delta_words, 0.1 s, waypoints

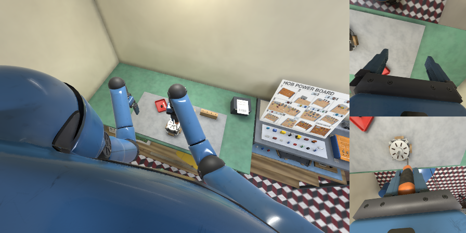R 11 688 377, 1 100 0, 97 -1 -23, 30. L -276 747 473, 0 100 0, -94 0 33, 94. Base. Head 25 60. Camera 912, 0 87 49, 100 0 0

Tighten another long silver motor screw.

R down 6 near 1 ccw 1 close 5 L right 0 tipaway 0 B500500500 E499500
